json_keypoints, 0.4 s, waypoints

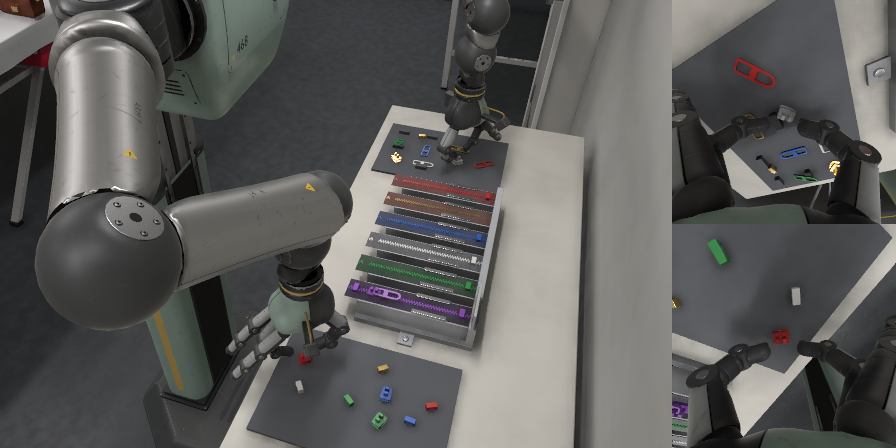R 298 -282 27, -2 -2 -100, -83 -55 3, 26, tips 0 -23 129, 23 102 129, 0 21 131, -23 102 129. L 438 297 29, 1 3 -100, -50 -87 -3, 27, tips 0 23 128, 23 -100 131, 0 -21 131, -23 -102 129. Base. Camera 511 -760 761, -23 70 -67, 95 31 0
{"right": {"points": [301.1, -279.6, 147.3, 317.7, -269.4, 26.6, 279.0, -295.1, 28.1], "thumb": [0.0, -23.1, 128.6], "index": [23.0, 102.3, 129.4], "middle": [0.0, 21.0, 130.7], "ring": [-23.0, 102.2, 129.2]}, "left": {"points": [437.2, 293.1, 148.5, 426.7, 276.9, 27.8, 450.0, 317.2, 29.3], "thumb": [0.0, 23.0, 128.5], "index": [23.0, -100.3, 131.3], "middle": [0.0, -21.3, 130.7], "ring": [-23.0, -102.4, 129.4]}, "base": [0.0, 0.0, 0.000]}

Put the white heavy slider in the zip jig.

{"right": {"points": [301.5, -279.2, 147.4, 318.1, -269.0, 26.7, 279.5, -294.7, 28.2], "thumb": [0.0, -23.2, 128.6], "index": [23.0, 101.6, 130.0], "middle": [0.0, 20.3, 130.6], "ring": [-23.0, 102.2, 129.1]}, "left": {"points": [436.0, 293.4, 143.7, 425.8, 278.3, 23.1, 448.1, 316.2, 24.5], "thumb": [0.0, 21.0, 129.5], "index": [23.0, -102.7, 128.9], "middle": [0.0, -19.3, 130.8], "ring": [-23.0, -102.0, 130.0]}, "base": [0.1, 0.0, 0.000]}
